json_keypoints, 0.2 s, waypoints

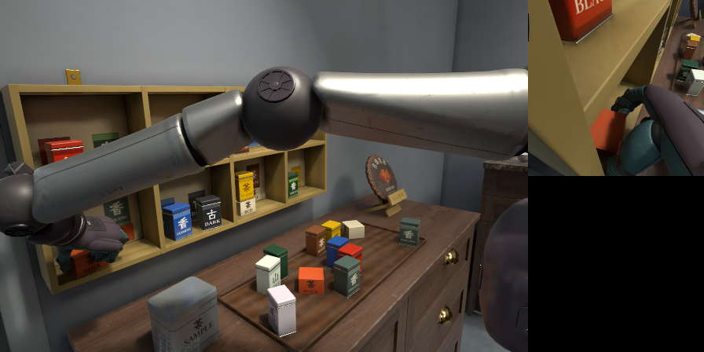R 736 332 971, 58 7 -81, 12 -99 0, 65, tips 15 6 124, 24 87 126, 6 86 125, -10 41 61, -22 40 56. Base. Camera 99 472 1241, 70 -68 -22, -70 -71 -4
{"arm": {"points": [666.2, 323.1, 1067.8, 730.7, 374.1, 970.5, 741.3, 289.5, 970.6], "thumb": [14.9, 6.2, 124.3], "index": [23.9, 86.5, 125.5], "middle": [6.1, 86.5, 125.3], "ring": [-9.6, 40.7, 61.3], "little": [-21.6, 39.7, 55.8]}, "base": [0.0, 0.0, 0.000]}

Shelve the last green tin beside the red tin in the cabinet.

{"arm": {"points": [661.3, 323.3, 1068.1, 725.8, 374.0, 970.8, 736.3, 290.0, 970.8], "thumb": [15.2, 6.5, 124.3], "index": [23.9, 86.7, 125.6], "middle": [6.1, 86.3, 125.3], "ring": [-9.7, 40.6, 63.3], "little": [-21.6, 39.9, 58.1]}, "base": [0.0, -0.1, 0.000]}
